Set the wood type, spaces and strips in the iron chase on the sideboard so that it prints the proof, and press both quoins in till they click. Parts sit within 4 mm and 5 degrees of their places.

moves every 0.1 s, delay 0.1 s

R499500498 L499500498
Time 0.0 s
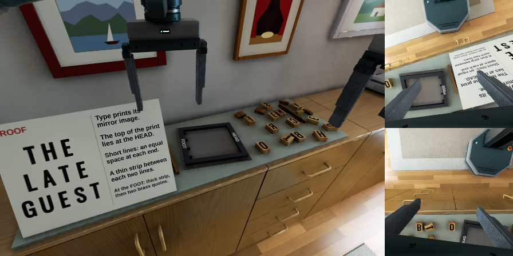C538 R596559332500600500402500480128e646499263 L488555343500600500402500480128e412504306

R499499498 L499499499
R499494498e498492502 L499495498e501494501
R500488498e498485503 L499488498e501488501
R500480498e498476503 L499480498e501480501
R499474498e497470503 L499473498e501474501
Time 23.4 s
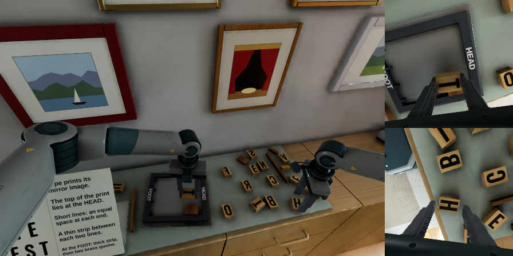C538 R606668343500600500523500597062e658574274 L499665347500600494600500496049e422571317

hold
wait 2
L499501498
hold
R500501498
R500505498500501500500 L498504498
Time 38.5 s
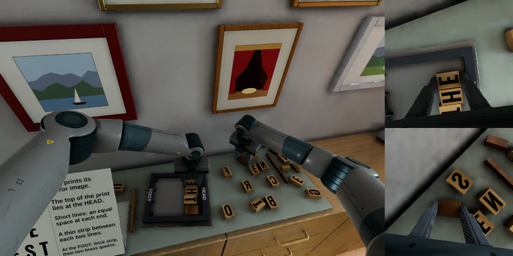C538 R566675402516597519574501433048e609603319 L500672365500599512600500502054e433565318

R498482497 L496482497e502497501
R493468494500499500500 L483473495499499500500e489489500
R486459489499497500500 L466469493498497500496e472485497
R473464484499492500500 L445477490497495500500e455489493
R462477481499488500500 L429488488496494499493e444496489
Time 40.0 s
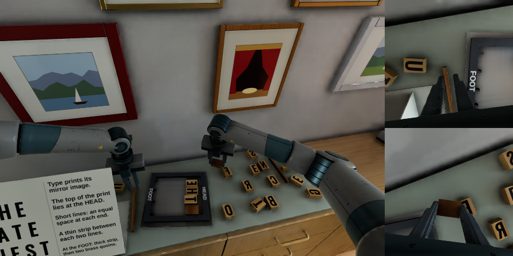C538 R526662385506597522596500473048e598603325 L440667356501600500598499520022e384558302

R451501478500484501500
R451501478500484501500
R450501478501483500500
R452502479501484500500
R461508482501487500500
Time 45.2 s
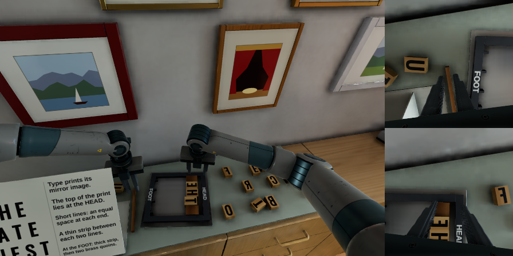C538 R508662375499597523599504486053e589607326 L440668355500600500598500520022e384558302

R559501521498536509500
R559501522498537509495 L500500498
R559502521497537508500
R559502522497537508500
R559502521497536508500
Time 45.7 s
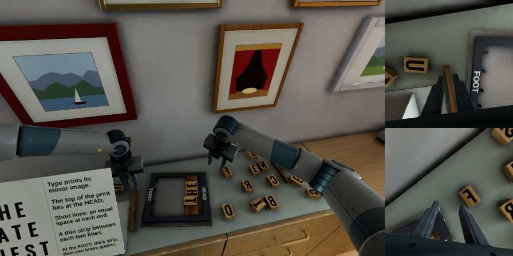C538 R533662384497598520577515438047e606607318 L440668355500600500598500520022e384558302

R559502522497536508497
R558502521497537508500
R559501522497537507500
R558501521497537507500
R559501521497537507496
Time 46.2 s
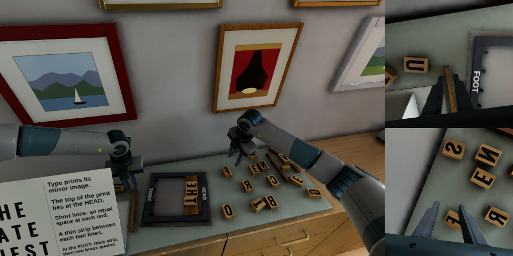C538 R553663392496598517542517411044e613607314 L440668355500600500598500520022e384558302

R558501521497537507500
R559502521496537506500
R558502521496537506500
R558502521496537506496
R558501521496537506500
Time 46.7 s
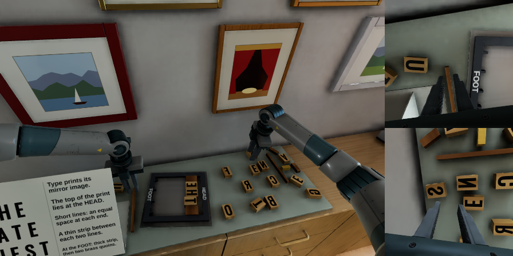C538 R575663401494599514494514401040e618605311 L440668355500600500598500520022e384558302

R558501521496537506500
R558501520496537505500
R557501520496537505496
R555502519496536504500
R548500519497532504500
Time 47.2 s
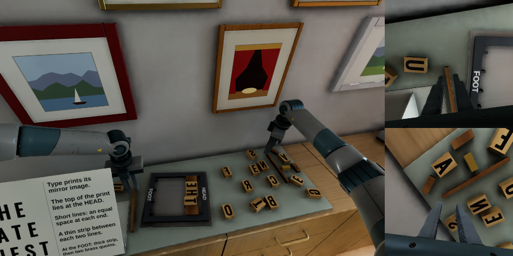C538 R600664411492599511443504418032e617600315 L440668355500600500598500520022e384558302

R533504514499524503500
R518508508500515501500
R507509502501508500500
R501506499501503500497
R497500499502501500497
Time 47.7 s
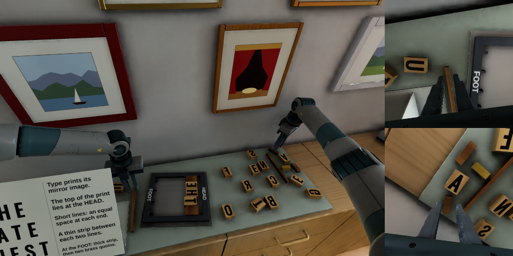C538 R612666416492599509423500436032e614596319 L440668355500600500598500520022e384558301

R494497499502499500500
hold
hold
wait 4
R490492501
R489492501 L498500498
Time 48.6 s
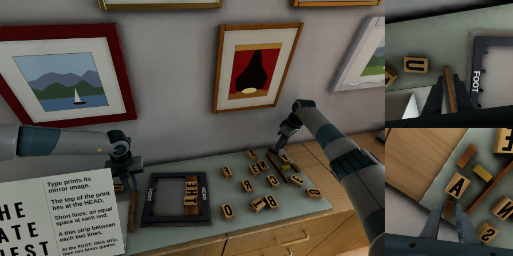C538 R613668416492599509422500437029e613596319 L440668355500600500598500520022e384558302

hold
hold
hold
hold
L500508498
L499515498
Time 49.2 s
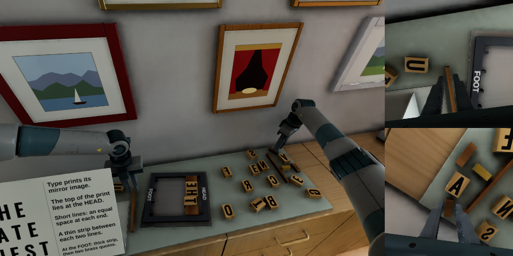C538 R612668416492599509422500437029e613596320 L440668355500600500598500520022e383558301

L499521497
L499522498
L499517498
hold
hold
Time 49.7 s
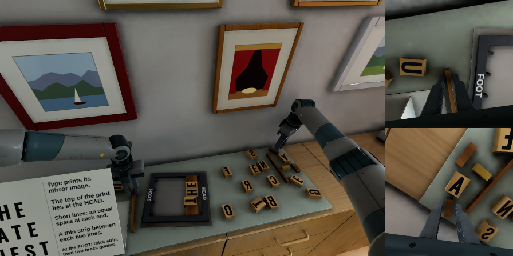C538 R612668416492599509422500437029e613596319 L440675355500600500598500520022e385563302

hold
hold
L500500497500500500478
hold
hold
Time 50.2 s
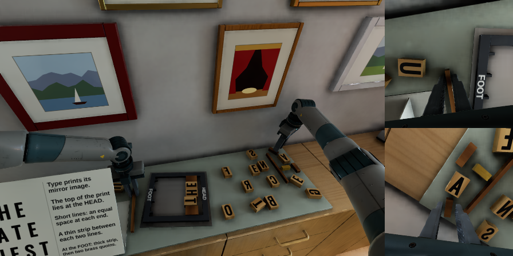C538 R612668416492599509422500437029e613596320 L440675355500600500598500520009e385563302

L499500498
L499499498
L499493498
L500485499
L507471501500501500500e512490508
L518461504501502500500
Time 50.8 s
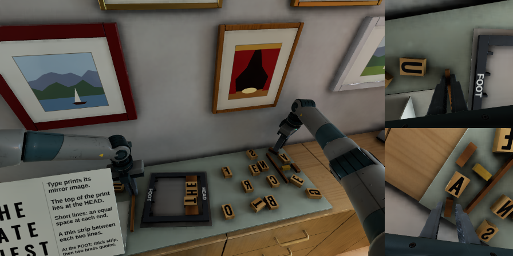C538 R612668416492599509422500437029e613596319 L440672355500600500598500520008e384561302

L537464509501504500500
L554476514501506501500
L566488518501507501500
L573495521502508501500
L574498521502508500500
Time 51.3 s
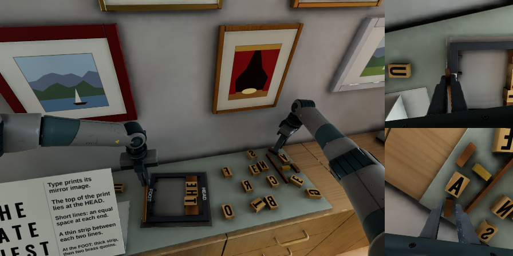C538 R612668416492599509422500437029e613597320 L456663360500600501599500514008e394556307

L575498521503508500500
L572499519503507500500e574520521
L566500517503507500500e573521518
L550506512e559523512
L532511508e544524507
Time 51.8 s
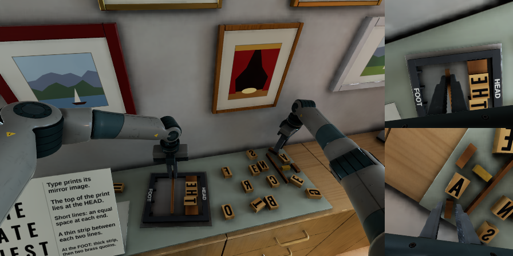C538 R613668415492599509422499438029e613596319 L485662369499600504600501503008e422559317

L516511503e527524503
L506507500501501499500e518520502
hold
L499501498
hold
